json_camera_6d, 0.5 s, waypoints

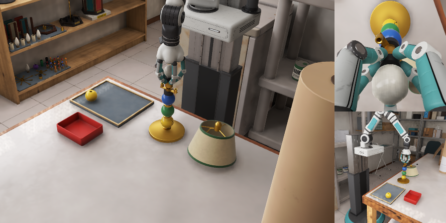R 8 -123 1506, -4 82 57, 82 35 -45, 23, tips 0 -20 145, 19 -7 145, 11 16 145, -11 15 145, -18 -6 145. Base. Camera 1005, 4 -82 -57
{"arm": {"position": [0.008, -0.123, 1.506], "rotation": [0.573, -0.446, 0.688, 0.819, 0.351, -0.455], "gripper": 0.023, "thumb": [0.000, -0.020, 0.145], "index": [0.019, -0.007, 0.145], "middle": [0.011, 0.016, 0.145], "ring": [-0.011, 0.015, 0.145], "little": [-0.018, -0.006, 0.145]}, "base": [0.000, 0.000, 0.000]}

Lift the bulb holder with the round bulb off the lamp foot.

{"arm": {"position": [0.008, -0.128, 1.503], "rotation": [0.212, -0.546, 0.810, 0.977, 0.151, -0.154], "gripper": 0.009, "thumb": [0.000, -0.004, 0.135], "index": [-0.005, 0.001, 0.129], "middle": [0.000, -0.004, 0.130], "ring": [0.003, -0.003, 0.130], "little": [0.004, 0.001, 0.130]}, "base": [0.000, 0.000, 0.000]}
